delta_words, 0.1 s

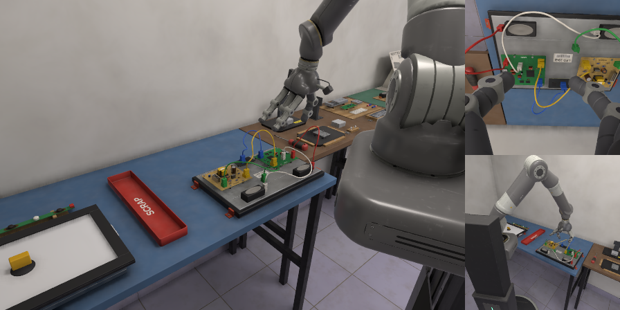R 220 392 1020, -8 99 10, -79 0 -61, 73, tips 0 -50 177, 30 125 157, 0 46 178, -30 125 157. Base. Camera 1447, 1 46 89, 100 -3 0

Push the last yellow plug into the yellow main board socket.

R right 31 up 30 near 38 tipnear 4 tipright 3 close 1t500501499i500500500m500500500r500500500 B500500500
